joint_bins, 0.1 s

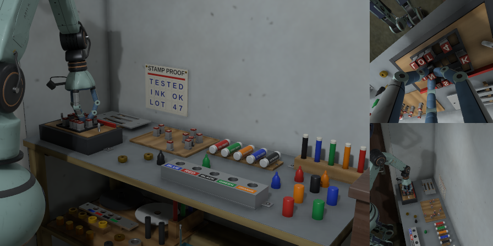R joints -35 18 118 -19 40 12, 327 209 92, 2 -13 -99, 79 61 -7, 14, tips 0 -14 147, 12 7 146, -14 8 147. Torso joints 239. Base. Camera -409 -1071 517, 65 70 -29, 74 -68 1

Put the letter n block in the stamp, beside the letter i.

128 129 128 128 127 128 0 128 128 128 128 128 128 128 128 128 128 128 128 128
